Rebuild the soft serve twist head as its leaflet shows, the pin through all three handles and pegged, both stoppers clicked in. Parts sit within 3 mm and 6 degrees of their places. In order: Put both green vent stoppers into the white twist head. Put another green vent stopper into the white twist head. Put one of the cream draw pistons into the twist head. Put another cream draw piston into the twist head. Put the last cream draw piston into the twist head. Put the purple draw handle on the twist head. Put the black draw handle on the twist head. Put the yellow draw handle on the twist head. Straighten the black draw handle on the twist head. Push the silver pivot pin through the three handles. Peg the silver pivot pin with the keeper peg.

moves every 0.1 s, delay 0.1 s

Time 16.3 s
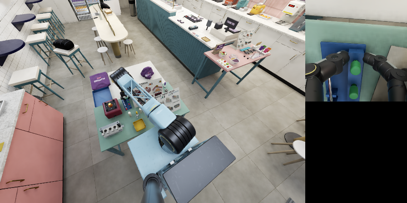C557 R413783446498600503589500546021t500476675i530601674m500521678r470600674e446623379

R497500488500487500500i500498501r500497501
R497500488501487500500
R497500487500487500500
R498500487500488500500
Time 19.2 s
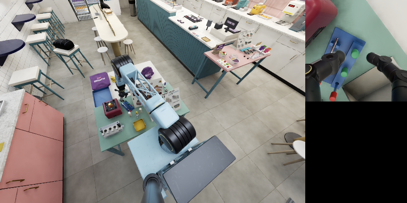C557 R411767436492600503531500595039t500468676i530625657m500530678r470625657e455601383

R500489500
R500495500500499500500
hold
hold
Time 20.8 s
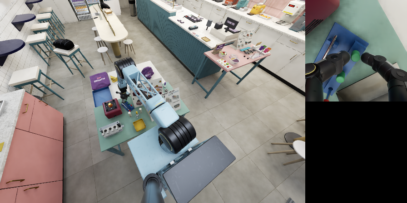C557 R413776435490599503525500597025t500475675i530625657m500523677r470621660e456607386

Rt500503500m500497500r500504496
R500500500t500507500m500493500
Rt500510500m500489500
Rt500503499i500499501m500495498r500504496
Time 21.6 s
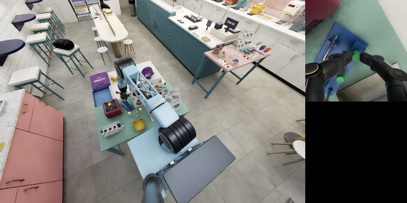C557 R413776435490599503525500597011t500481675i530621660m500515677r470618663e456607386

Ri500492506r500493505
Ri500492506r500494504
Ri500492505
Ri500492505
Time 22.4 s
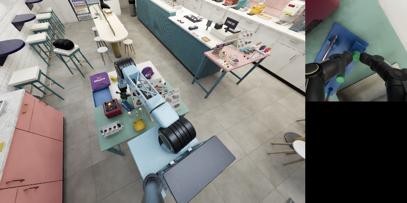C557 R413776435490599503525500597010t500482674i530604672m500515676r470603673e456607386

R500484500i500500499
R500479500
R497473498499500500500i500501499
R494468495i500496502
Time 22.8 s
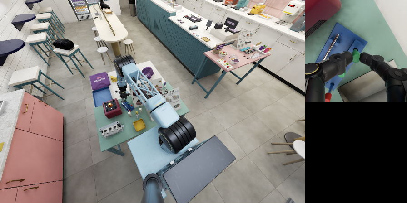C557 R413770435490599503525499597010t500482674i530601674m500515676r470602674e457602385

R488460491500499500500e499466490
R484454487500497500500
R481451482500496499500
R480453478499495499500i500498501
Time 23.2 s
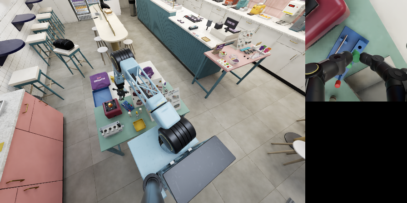C557 R409755431489599503524500597010t500482674i530598675m500515676r470602674e457589381

R478456473499495499500
R478459469499494500500
R477462465499494500500
R476465463500494500500
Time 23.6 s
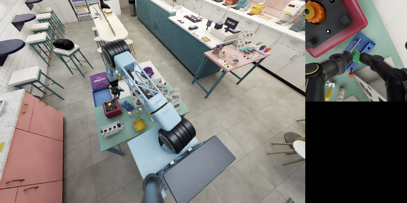C557 R400737421490599502516500599010t500482674i530596676m500515676r470602674e454573372

R475469460500495499500
R475473457499495499500
R475477455499494500500
R476481454499494500500
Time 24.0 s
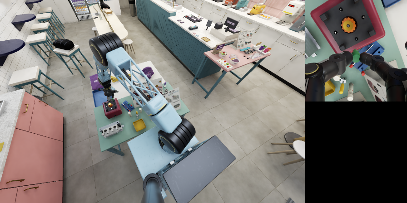C557 R390724405490599501509500600010t500482674i530596676m500515676r470602674e450561360

R477486451500494500500
R476489450500494500500
R477494449499494499500
R478498449499495500500
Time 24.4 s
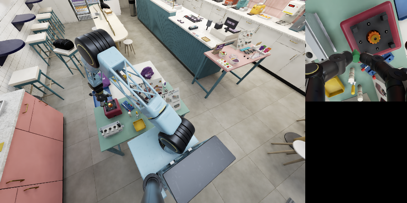C557 R380717386490599500500500600010t500482674i530596676m500515676r470602674e445555348

R479504448500495500500
R480509448500495500500
R482515449500494500500
R485520451499494500500
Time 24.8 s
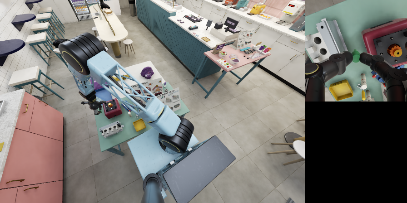C557 R371718365490599499493500600010t500482674i530596676m500515676r470602674e437554336

R488526454500494500500
R491532457500495500500
R494536463500496501500
R497536470
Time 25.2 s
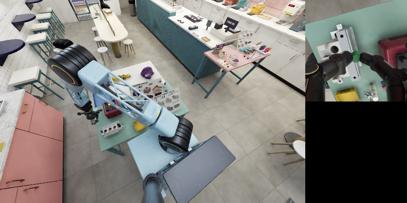C557 R365730344490600498485500599010t500482674i530596676m500515676r470602674e427563326

R500531480
R501524486500500500500
R501513493
hold
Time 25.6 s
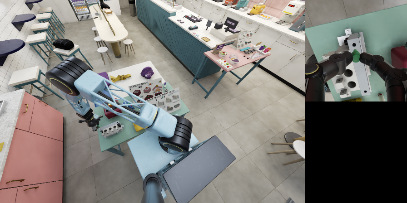C557 R365741337490599498483500599010t500482674i530596676m500515676r470602674e422569324

hold
hold
hold
R500501499501500501500
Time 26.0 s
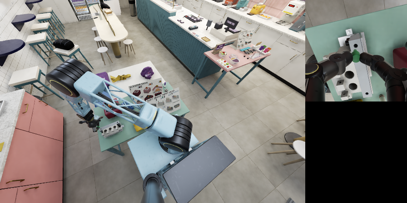C557 R365742336490599498483500599010t500482674i530596676m500515676r470602674e422570323

R500502498504500502500
R500504497505500503500
R500505498
R500506500
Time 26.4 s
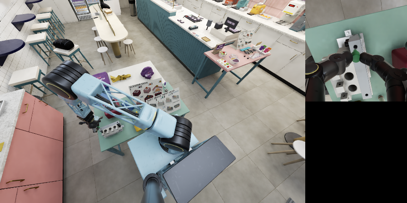C557 R365744335487599502483495599010t500482674i530596676m500515676r470602674e420570319

R500506502
R500506501
R500505500
R500505500
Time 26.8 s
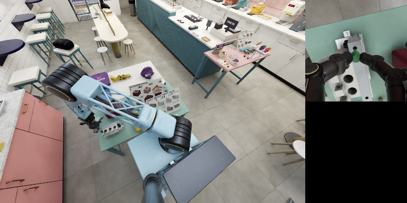C557 R365746335487599503483495599010t500482674i530596676m500515676r470602674e419572319

R500505500
R501506500
R501506500
R501506500
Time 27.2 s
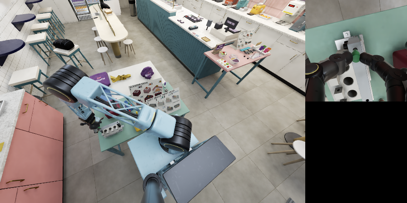C557 R365748335487599503483495599010t500482674i530596676m500515676r470602674e419573319

R500506500
R500506500
R500506500
R500506500
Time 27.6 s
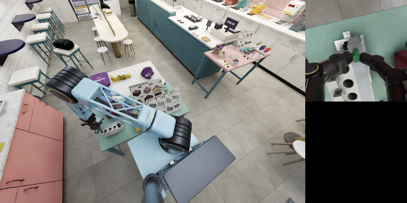C557 R365751335487599503483495599010t500482674i530596676m500515676r470602674e418576319

R500506500
R500506500
R500506500
R501506500
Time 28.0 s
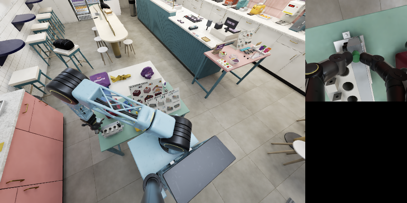C557 R365753335487599503483495599010t500482674i530596676m500515676r470602674e417578320

R500506500
R500506500
R500506500
R501505500
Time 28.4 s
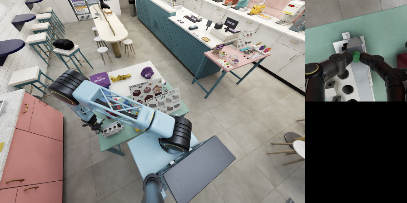C557 R365756335487599503483495599010t500482674i530596676m500515676r470602674e416581320

R501505500
R500507500
R500508500
R501509500
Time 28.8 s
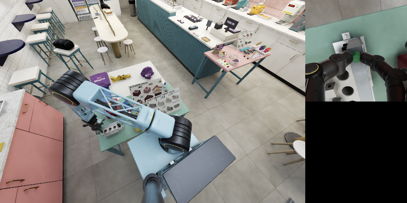C557 R364757335487599503483495599010t500483673i530596676m500516676r470602674e415581320

R501510500
hold
R500509500
R500501501
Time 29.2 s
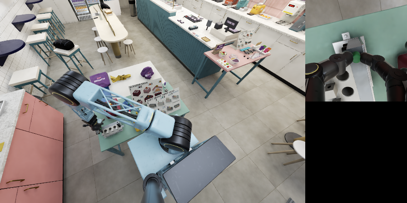C557 R364757336486599503484495598010t500483673i530596676m500516676r470602674e415581320

hold
hold
hold
hold
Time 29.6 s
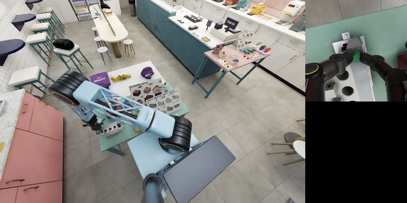C557 R365757336487599503483495598010t500482674i530596676m500516676r470602674e416581320

hold
R500499500
R500496500
hold
hold
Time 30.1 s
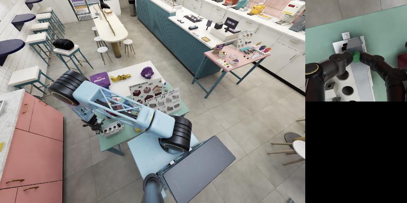C557 R365757335487599503484495599010t500482674i530596676m500516676r470602674e416580320

R501499500
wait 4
R500500500
hold
hold
R500499500t500526488i500499500m500460477r500506497
R500498500t500513495m500479491r500503498
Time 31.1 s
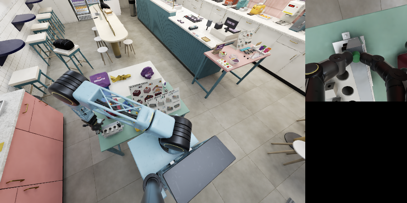C557 R365757335487599503483495598010t500482674i530596676m500516676r470602674e416581320

R500497500t500499500i500501500m500499500r500499500
R500497500i500501500m500501500r500496502
R500495500r500499501
R501486501t500500499m500500499
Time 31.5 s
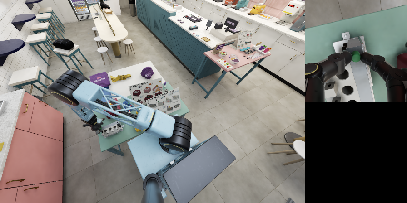C557 R365756335487599503483495599015t500480674i530596676m500518677r470602674e416580320

R502475503t500499500i500503498m500501500r500503499
R508467514t500494500i500508496m500506500r500505497
R515465525500500499500t500489501i500516491m500511501r500512491
R522469538499499498500i500519488r500511493
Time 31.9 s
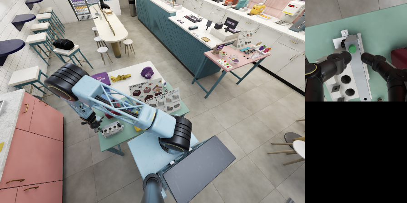C557 R367746339487599503484495599020t500478674i530601674m500521677r470605672e419573321

R526474544499499498500i500518487m500507501r500514489
R528480548499498498500t500496501i500511491
R529484549500498497500i500508493r500509492
R530489550r500506495
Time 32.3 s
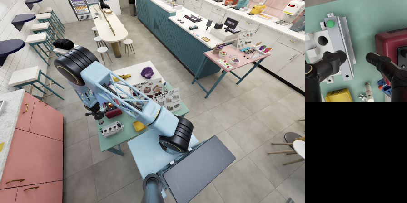C557 R377736356489599502481496598036t500469675i530620661m500529678r470619662e429563332

R530492550499499497500i500503497r500504496
R530495551499498497500
R529498552i500501499r500501499
R530503551500498498500
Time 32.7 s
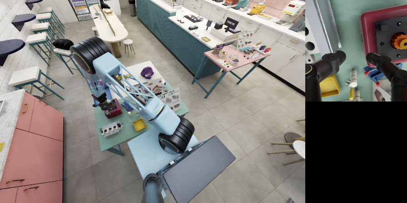C557 R391733379493600501479497598037t500469676i530624657m500529678r470624657e441561350

R529506551500499498500
R529510550500499497500
R529514549500498497500
R529520547
